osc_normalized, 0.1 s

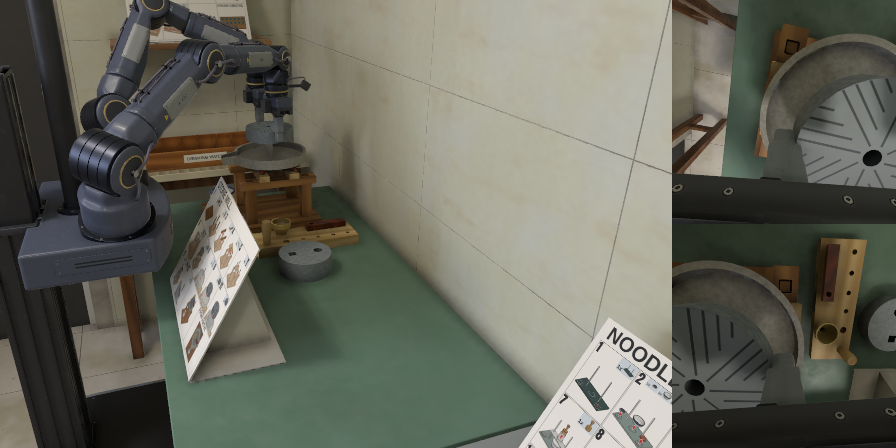R 517 197 282, 1 -5 -100, 11 -99 5, 0. L 496 354 281, 1 0 -100, 11 -99 0, 0. Base. Camera 118 -1372 726, 32 86 -41, 94 -34 1

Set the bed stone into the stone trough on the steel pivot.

[0.003, 0.002, -0.036, 0.000, 0.000, 0.000, 1.00, 0.001, 0.002, -0.037, 0.000, 0.000, 0.000, 0.99, 0.000, 0.000, 0.000]
